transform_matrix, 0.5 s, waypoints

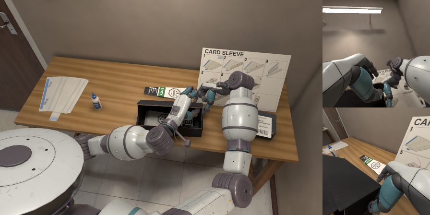R 811 -197 92, -50 28 -82, 72 66 -21, 48, tips 21 11 153, 21 104 155, 9 54 93. L 706 -205 246, 76 -33 -55, -63 -22 -74, 44, tips 21 -26 153, 30 -90 155, 6 -90 155. Base. Camera 73 -336 1082, 53 25 -81, 39 -92 -3
right matrix: -0.482 0.719 -0.501 0.811 0.696 0.662 0.280 -0.197 0.532 -0.213 -0.819 0.092; gripper: 0.048; thumb: 0.021 0.011 0.153; index: 0.021 0.104 0.155; middle: 0.009 0.054 0.093
left matrix: -0.125 -0.633 0.764 0.706 -0.916 -0.223 -0.334 -0.205 0.382 -0.741 -0.551 0.246; gripper: 0.044; thumb: 0.021 -0.026 0.153; index: 0.030 -0.090 0.155; middle: 0.006 -0.090 0.155
base: 0.000 0.000 0.000

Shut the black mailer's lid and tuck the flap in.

right matrix: -0.481 0.721 -0.500 0.809 0.696 0.660 0.282 -0.197 0.533 -0.213 -0.819 0.079; gripper: 0.047
left matrix: -0.139 -0.623 0.770 0.704 -0.917 -0.212 -0.337 -0.204 0.373 -0.753 -0.542 0.246
